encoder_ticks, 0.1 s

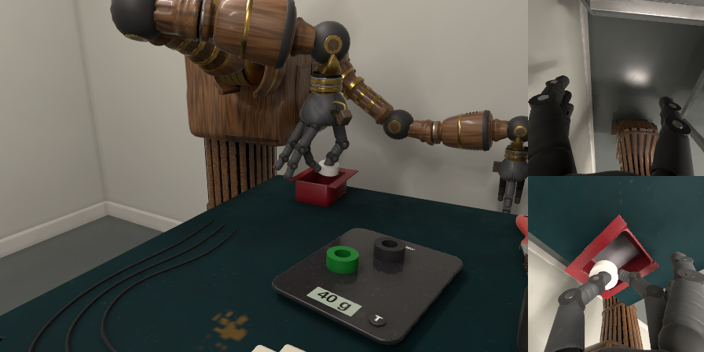R joints -2 107 129 -73 80 -17, 373 -388 851, -7 5 -100, -59 -81 0, 5, tips 0 -15 145, 23 83 143, 0 8 147, -23 87 142. L joints 48 0 50 0 -98 90, 699 237 605, 0 0 -100, 0 -100 0, 126, tips 0 76 145, 23 -74 147, 0 -74 147, -23 -74 147. Torso joints 531. Camera 710 -1101 1077, -53 79 -30, 84 55 -3
2030,3260,3510,1217,2957,1854,5,0,-15,145,23,83,143,0,8,147,-23,87,142,2590,2048,2615,2048,939,3072,126,0,76,145,23,-74,147,0,-74,147,-23,-74,147,531

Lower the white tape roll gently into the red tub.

1965,3303,3513,1209,2878,1855,0,0,-9,142,23,83,143,0,0,143,-23,91,138,2590,2048,2615,2049,939,3072,126,0,76,145,23,-74,147,0,-74,147,-23,-74,147,531
